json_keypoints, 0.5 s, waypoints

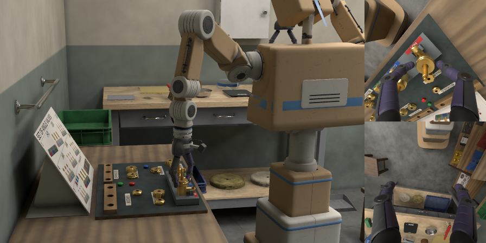R 393 -114 452, 0 0 -100, 0 100 0, 126, tips 0 -74 146, 0 74 147. L -161 547 85, 0 0 -100, -63 77 0, 47, tips 0 32 146, 0 -31 147. Base. Camera -1484 967 609, 93 -29 -23, -30 -95 1
{"right": {"points": [393.1, -113.4, 572.0, 392.8, -186.8, 452.2, 392.8, -40.7, 451.7], "thumb": [0.0, -74.4, 146.1], "index": [0.0, 73.6, 146.7]}, "left": {"points": [-161.1, 546.9, 204.9, -182.1, 573.1, 85.0, -139.9, 521.6, 84.8], "thumb": [0.0, 32.1, 145.7], "index": [0.0, -31.0, 146.5]}, "base": [0.0, 0.0, 0.000]}

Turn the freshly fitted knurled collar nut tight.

{"right": {"points": [392.6, -113.3, 572.1, 392.5, -186.7, 452.3, 392.5, -40.6, 451.8]}, "left": {"points": [-160.7, 548.6, 205.3, -180.5, 557.0, 85.3, -141.2, 539.3, 85.4], "thumb": [0.0, 17.4, 143.3], "index": [0.0, -12.3, 141.8]}, "base": [0.1, 0.0, 0.000]}
